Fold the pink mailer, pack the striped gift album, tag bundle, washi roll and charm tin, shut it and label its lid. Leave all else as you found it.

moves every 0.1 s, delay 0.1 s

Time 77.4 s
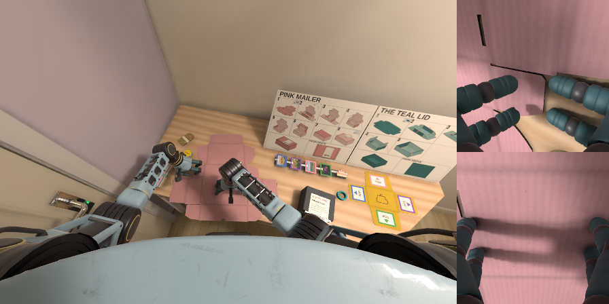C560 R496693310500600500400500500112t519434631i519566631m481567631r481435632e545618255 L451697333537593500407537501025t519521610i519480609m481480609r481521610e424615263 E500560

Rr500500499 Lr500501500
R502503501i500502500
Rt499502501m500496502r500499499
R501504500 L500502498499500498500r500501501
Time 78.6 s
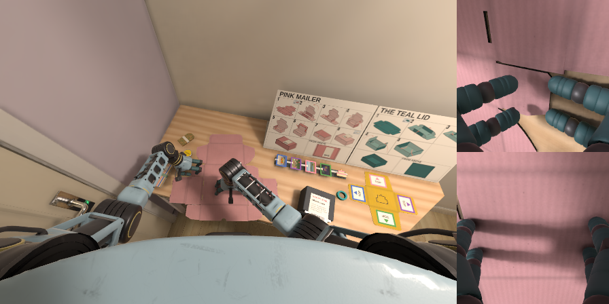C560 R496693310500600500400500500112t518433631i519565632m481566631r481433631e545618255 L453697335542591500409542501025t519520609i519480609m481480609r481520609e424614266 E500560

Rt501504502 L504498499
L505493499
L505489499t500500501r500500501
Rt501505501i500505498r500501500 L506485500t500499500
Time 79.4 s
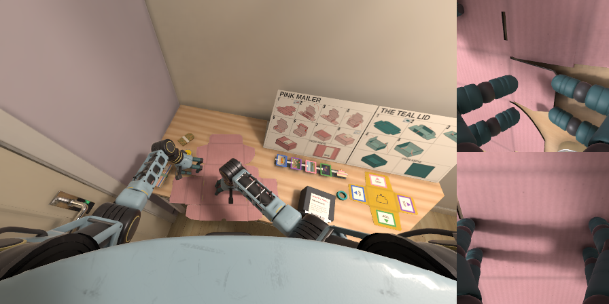C560 R496693310500600500400500500112t519433631i519565631m481566631r481433631e545619255 L454691334542591500409542501028t519524611i519480609m481480609r481524611e424615263 E500560

Ri500506498m500498501 L496504500t500500499i500504498m500504498r500493496
Rt500506502 L488517500
L486524500
L490523499t500497499i500497501m500497501r500501501
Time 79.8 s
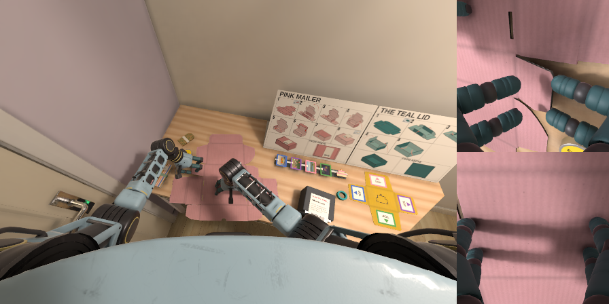C560 R496693310500600500400500500112t519434631i519566631m481566631r481434631e545618255 L454691334542591500409542501025t519523610i519483607m481483607r481520608e423615263 E500560

L495516499i500496502m500496502
Rm500496502 L502509499
L506504500
L509499500
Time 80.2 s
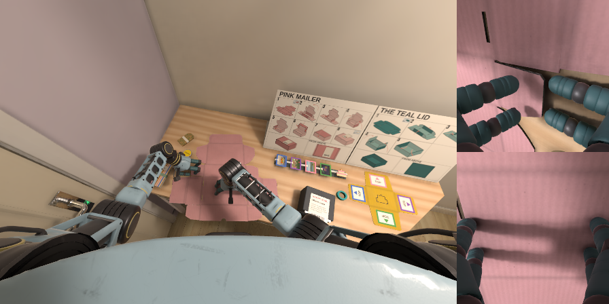C560 R496693310500600500400500500112t518434631i519566631m481567631r481434631e545618255 L451697334543590499410543501025t519521609i519480609m481480609r481520609e423614265 E500560

L509494500
L513487500500500499500
Rm500496501 L521479499500500497500
L531475499500500494500t500499500
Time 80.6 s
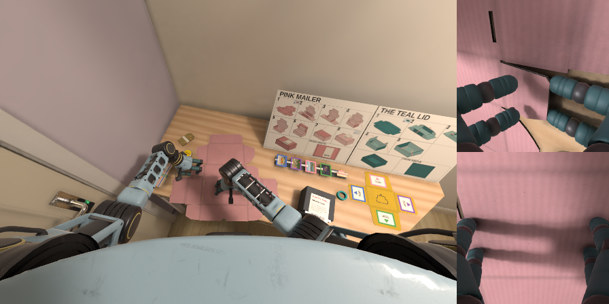C560 R496693310500600501400500500112t518434631i519566631m481566631r481434631e545619255 L454695334542591500409542501026t519521609i519479609m481479609r481522609e424615265 E500560

Ri500506498r500501500 L541474499499500492500
Rt501505502 L545479499499500491500
L547486499499500490500t500499501
L546499498500500489500r500499500
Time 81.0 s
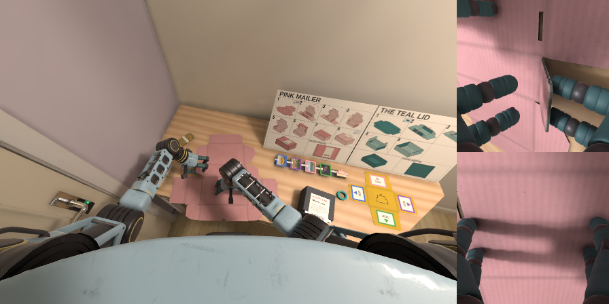C560 R496693310500600500400500500112t518434631i519566631m481566631r481434631e545618255 L464688334548588500412548501025t519521609i519479609m481479609r481521609e426616263 E500560

L542512499500500489500
L534522499500500491500
Ri500505497 L525527500500500492500
L516524499
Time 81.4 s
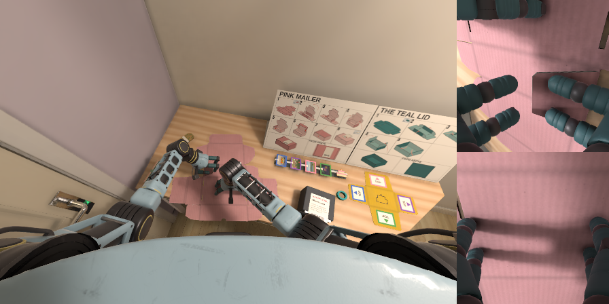C560 R496693310500600500400500500112t519434631i519566632m481566631r481434631e545618255 L477689334558582499418558501025t519520610i519479609m481479609r481520609e432616265 E500560

L508517500
L502498499500500500500t500501500r500501501
Rm500496502 L500477499500500504500t500503502e497508484
R501506498 L493458494500500507500t500504503r500504503e490513471
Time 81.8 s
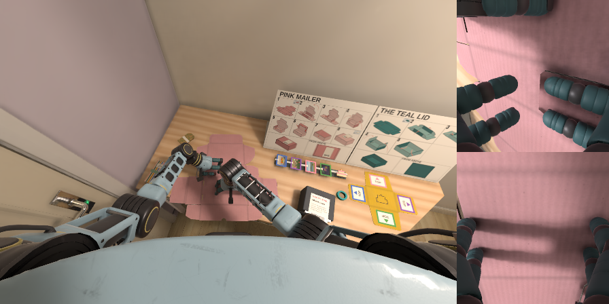C560 R496694310500600501400500500112t519434631i519566631m481566631r481434631e545618256 L481694335561579499421561501022t519517607i519479609m481479609r481518607e436614269 E500560

L483445489501500510500r500502501
Rm500495502 L471452472500500510500
Rt500504502r500499500 L463470454500500508500
L458489439t500500499
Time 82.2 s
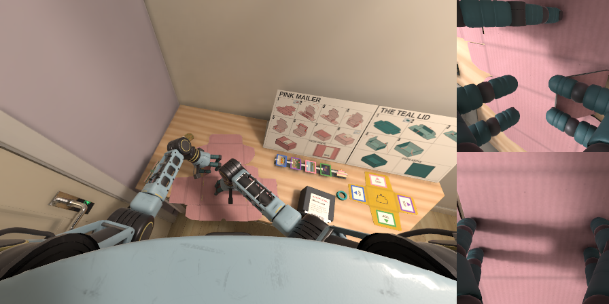C560 R496693310500600500400500500112t519434631i519567630m481567631r481434631e545618255 L477680331554584500416554502026t519521610i519479609m481479609r481521609e431618259 E500560

Ri500505499 L457503430500500504500
L459512427499501504500
L462519427499501505500e475492433
Rm500495501 L471518440499501505500
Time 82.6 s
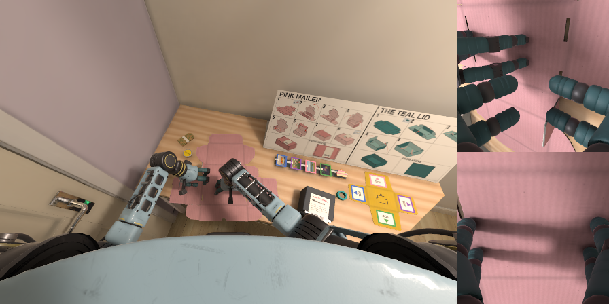C560 R496693310500600500400500500112t518434631i519566631m481566631r481434631e545618255 L464679312549587500413549501026t519521609i519479609m481479609r481521609e421619239 E500560

L482513461
Ri500504498
hold
Rm500495502
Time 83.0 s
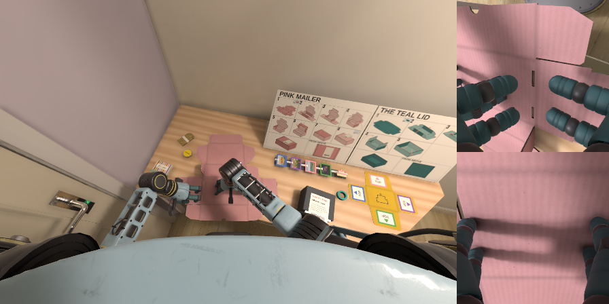C560 R496693310500600500400500500112t518434631i519566632m481566631r481434631e545618255 L457684298546589500411546501026t519521609i519479609m481479609r481521609e417617225 E500560

Ri500504497
Rt501505501
L494505487500500501500
L484514467500500503500
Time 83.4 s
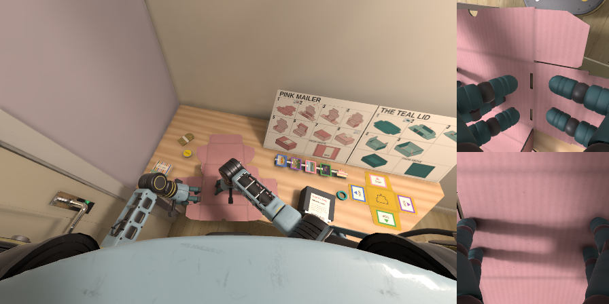C560 R496693310500600500400500500112t518434631i519566631m481566631r481434631e545618255 L457684297545589499411545501026t519521609i519479609m481479609r481521609e416617225 E500560

Ri500504499m500495502r500501500 L479525460500500504500
L480535468
L487535483
L494528494
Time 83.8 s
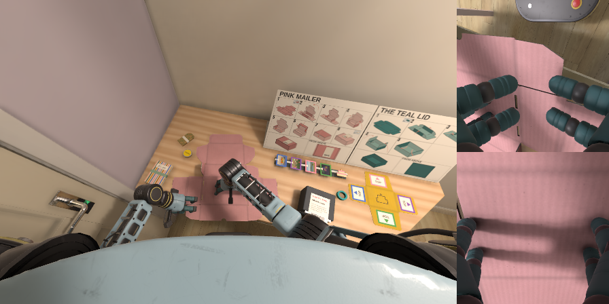C560 R496693310500600501400500500112t519434631i519567630m481566631r481434631e545618255 L452690288543590500410543501026t519521609i519479609m481479609r481521609e414614218 E500560

Ri500503499 L501517498
L505508499
Rt500504502 L507503500
L507500500
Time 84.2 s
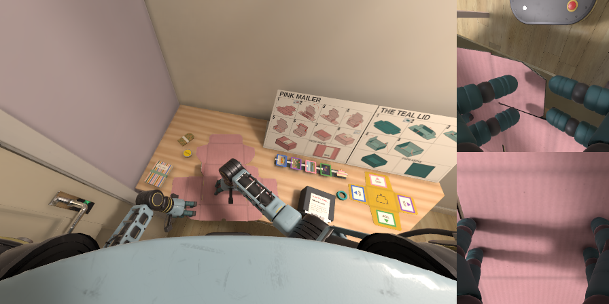C560 R496693310500600501400500500112t519434631i519567631m481566631r481434631e545618255 L451697286542591499409542501026t519521609i519479609m481479609r481521609e414615218 E500560

L506500501
Ri500502500m500495503
L504498500t500499500r500499500
L504495500e504500497
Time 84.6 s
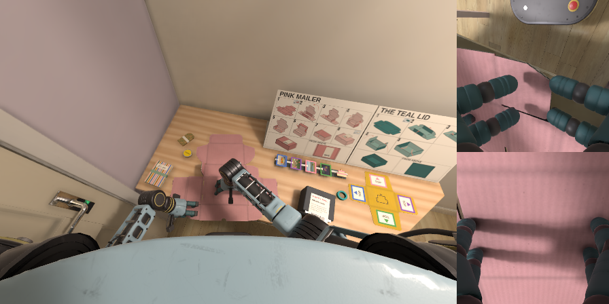C560 R496693310500600501400500500112t518434631i519566631m481566631r481434631e545618255 L452697286542591499409542501026t519522609i519479609m481479609r481522609e415615219 E500560

Rm500495502 L504491500t500498500r500498499
Rt501505502 L504488500r500497499
Rm500495501 L506485500
Rr500501501 L508483500r500496499
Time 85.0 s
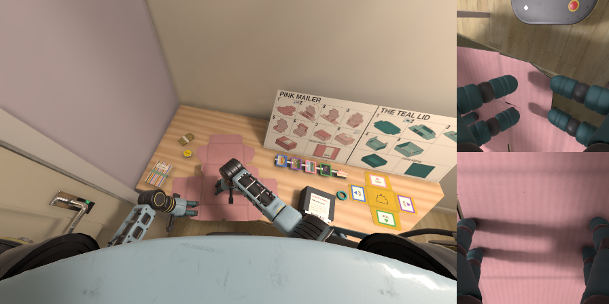C560 R496693310500600501400500500112t518434631i519566632m481566632r481434631e546619255 L453695286542591499409542501027t519522610i519479609m481479609r481522610e416615218 E500560

Rm500496501 L510482500t500497499
Ri500502498 L512482500
L505491500
L494504500r500497499
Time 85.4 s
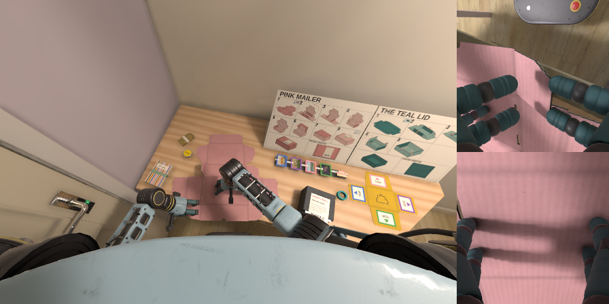C560 R496693310500600500400500500112t519434631i519566632m481565631r481433631e546619255 L455690286542591500409542501025t519520609i519479609m481479609r481521609e416614216 E500560

L486517500
Rm500496501 L484525500
Rm500496501 L489523500t500501500r500499500
Ri500502500 L495516500r500502500
